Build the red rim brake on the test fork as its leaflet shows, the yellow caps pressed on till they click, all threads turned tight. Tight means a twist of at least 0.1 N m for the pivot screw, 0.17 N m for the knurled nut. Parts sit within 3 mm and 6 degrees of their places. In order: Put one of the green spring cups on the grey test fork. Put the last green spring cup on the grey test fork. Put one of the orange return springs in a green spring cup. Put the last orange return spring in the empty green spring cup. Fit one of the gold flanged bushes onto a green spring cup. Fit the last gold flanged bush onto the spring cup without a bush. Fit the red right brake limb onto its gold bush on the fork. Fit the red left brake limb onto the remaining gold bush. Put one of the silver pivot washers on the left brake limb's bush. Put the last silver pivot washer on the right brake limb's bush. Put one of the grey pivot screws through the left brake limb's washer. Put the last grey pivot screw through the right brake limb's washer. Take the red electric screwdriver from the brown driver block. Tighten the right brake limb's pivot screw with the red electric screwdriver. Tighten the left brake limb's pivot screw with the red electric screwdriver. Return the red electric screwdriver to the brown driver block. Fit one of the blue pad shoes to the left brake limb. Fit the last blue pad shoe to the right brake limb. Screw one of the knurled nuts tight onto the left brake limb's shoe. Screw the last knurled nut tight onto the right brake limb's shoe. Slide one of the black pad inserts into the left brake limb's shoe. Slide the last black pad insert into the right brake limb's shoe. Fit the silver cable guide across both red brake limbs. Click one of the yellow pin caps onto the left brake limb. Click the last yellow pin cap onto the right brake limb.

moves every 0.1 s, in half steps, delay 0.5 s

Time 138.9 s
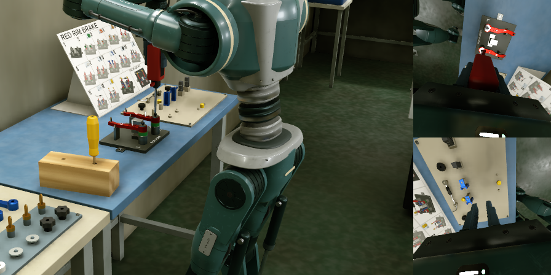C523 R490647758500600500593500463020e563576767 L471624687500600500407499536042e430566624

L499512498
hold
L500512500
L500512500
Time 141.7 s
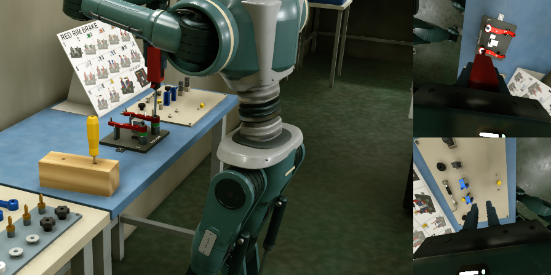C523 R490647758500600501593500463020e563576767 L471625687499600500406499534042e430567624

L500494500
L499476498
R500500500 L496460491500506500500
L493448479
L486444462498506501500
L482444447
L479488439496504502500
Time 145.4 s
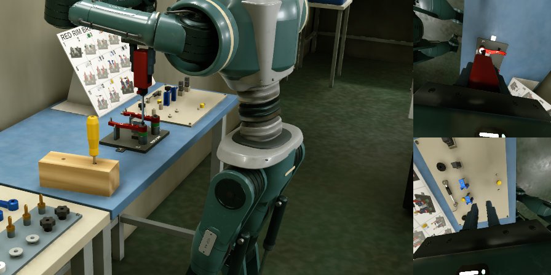C523 R490647758500600500593500463020e563576767 L463624668500600499408500539042e423567604

hold
hold
L500512500
hold
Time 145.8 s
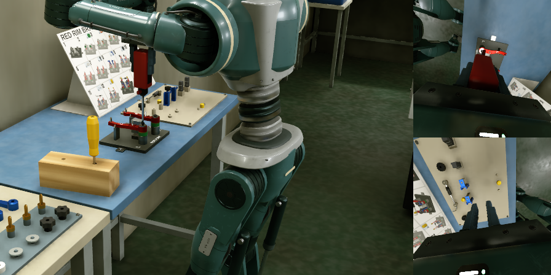C523 R490647758500600500593500463020e563576767 L463624668499600499408500539042e423567604

hold
hold
hold
hold
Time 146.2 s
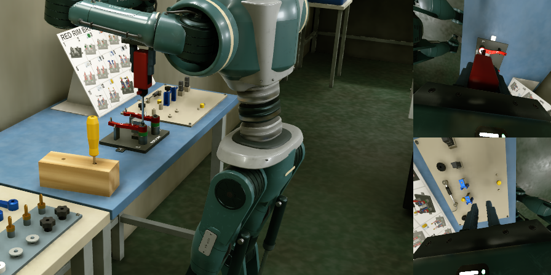C523 R490647758500600500593500463020e563576767 L463624668499600499408500539042e423567604

L500512500
hold
hold
L500512500
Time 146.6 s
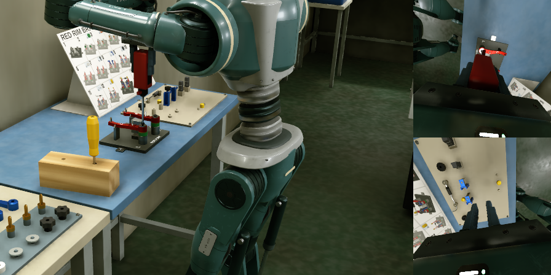C523 R490647758500600500593500463020e563576767 L463624668499600499408500539042e423568604

hold
hold
L500512500
hold
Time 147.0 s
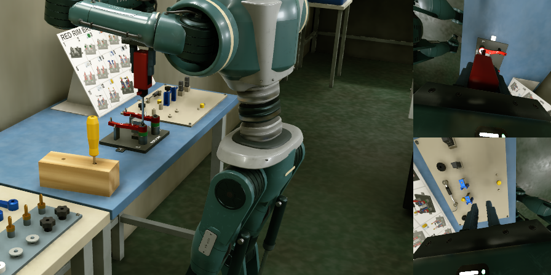C523 R490647758500600500593500463020e563576767 L463625668499600499408500539042e423568604

L500512500
hold
L500512500
hold
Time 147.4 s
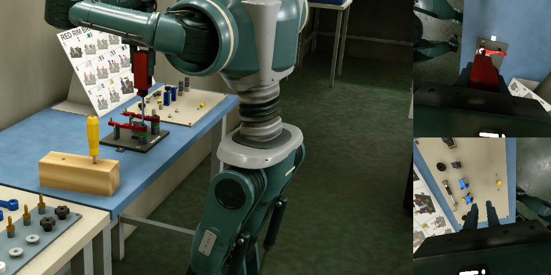C523 R490647758500600500593500463020e563576767 L463625668499600499408500539042e423568604

L500512500
hold
hold
L500512500
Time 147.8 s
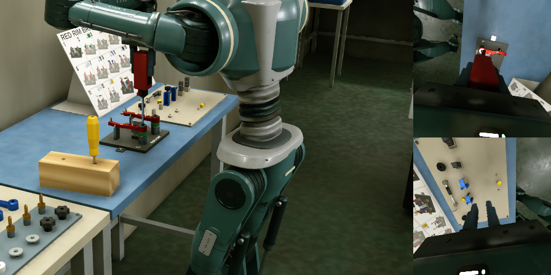C523 R490647758500600500593500463020e563576767 L463625668499600499408500539042e423568605

hold
hold
hold
hold
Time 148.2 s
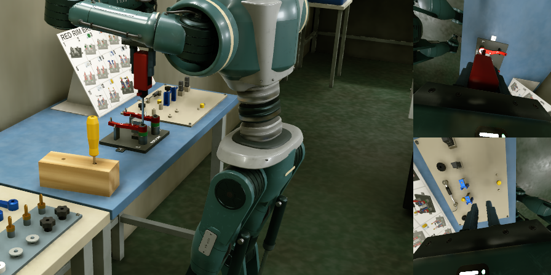C523 R490647758500600500593500463020e563576767 L463625668499600499408500539042e423568605

hold
hold
hold
hold
